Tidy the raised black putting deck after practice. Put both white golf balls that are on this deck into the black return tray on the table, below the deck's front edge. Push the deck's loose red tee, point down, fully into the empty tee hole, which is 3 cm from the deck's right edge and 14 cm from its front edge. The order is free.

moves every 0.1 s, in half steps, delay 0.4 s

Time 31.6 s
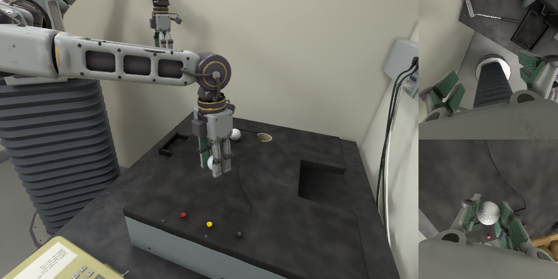C531 R506585370510599494559490420039e401515353 L449547521500600500540500409112e370456576

R465498605501484504500
R465498605501484504500
R467496605501484504500
R467496605501482504500
R469496593501484504500
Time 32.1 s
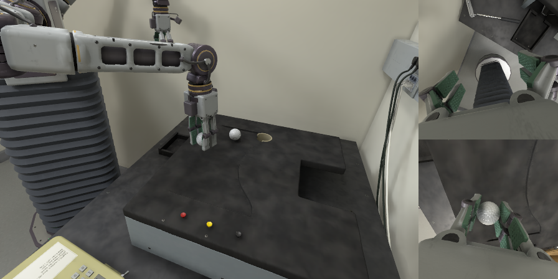C531 R497585399507600497572493431039e403515354 L449546521500600500540500409112e370456576

R482496558501490502500
R493494526e513518512
R496494512502498499500e505524507
R495498508e505528507
R495498508500498500500e505528507
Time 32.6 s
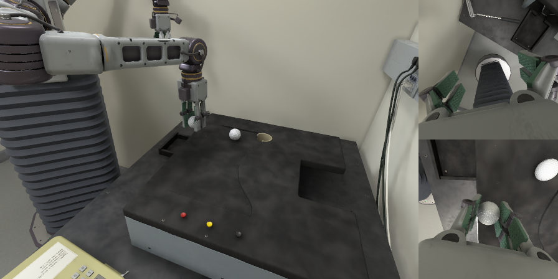C531 R489585426505600498581495442039e410519359 L449547521500600500540500409112e370456576

R493498505e502530506
R495496504e502526506
R494498507e505524509
R495496508e505524509
R495496508500498500500e505518507
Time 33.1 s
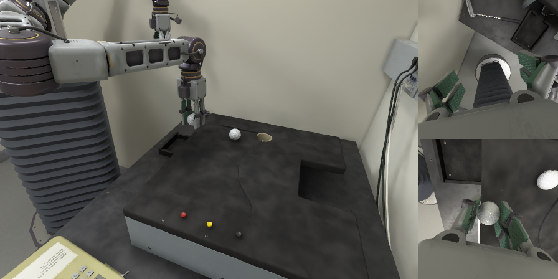C531 R488586429504600499583496444039e412524360 L449547521500600500540500409112e370456576

R495496508e505518507
R495496508e506526510
R495496508e506524510
R495496508e505520509
R495496508500498500500e505518509
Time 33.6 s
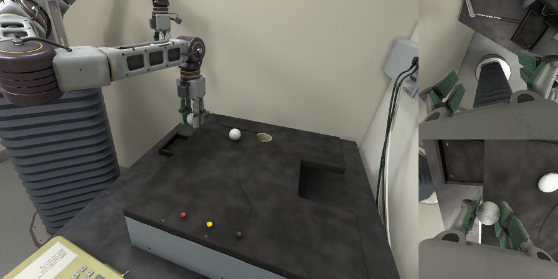C531 R487586431504600499583496444039e412529361 L449547521500600500540500409112e370456576

R495498508e505516509
R495496508e505516509
R495496508500498500500e505518509
R495496508e505518509
R495496508e505514509
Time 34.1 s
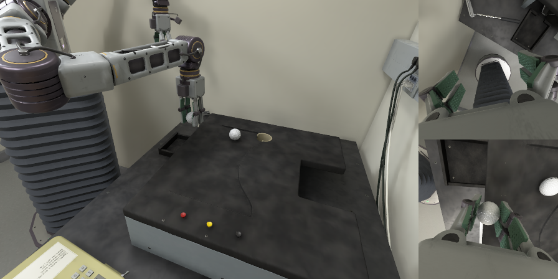C531 R487586433504600499583496445039e412533362 L449547521500600500540500409112e370456576

R495496508e506516510
R495496508500498500500e506516510
R495496508e506516510
R495496508e505514509
R495496508e505514509
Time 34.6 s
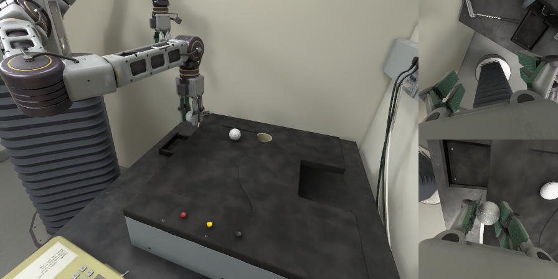C531 R486586435504600499584496446039e413536364 L449546521500600500540500409112e370456576

R495496508500498500500e506516510
R487496528501494502500e511536524
R477498564501490502500e521568550
R470504591499486503500e528584568
R468516600499484503500e527578575
